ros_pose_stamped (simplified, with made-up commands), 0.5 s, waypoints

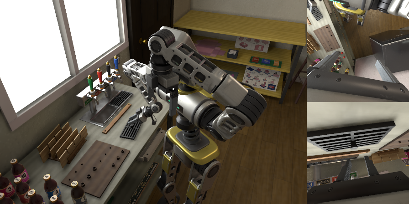R 105 -439 75, 63 -53 -57, 64 76 0, 40. L 280 136 643, 0 0 -100, 0 100 0, 110. Base. Camera 665 661 1124, -45 -67 -59, -82 57 -1
right_pose: {position: {x: 0.1046, y: -0.4386, z: 0.0755}, orientation: {x: 0.304, y: 0.833, z: -0.159, w: 0.434}}
right_gripper: {position: 0.0396}
left_pose: {position: {x: 0.2801, y: 0.1358, z: 0.6428}, orientation: {x: 0.000, y: -1.000, z: 0.000, w: 0.000}}
left_gripper: {position: 0.1100}
base: {forward: 0.0000, left: 0.0000, turn_left: 0.000}

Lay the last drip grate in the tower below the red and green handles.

right_pose: {position: {x: 0.1027, y: -0.4418, z: 0.0313}, orientation: {x: 0.304, y: 0.833, z: -0.158, w: 0.434}}
left_pose: {position: {x: 0.2801, y: 0.1359, z: 0.6428}, orientation: {x: 0.000, y: -1.000, z: 0.000, w: 0.000}}
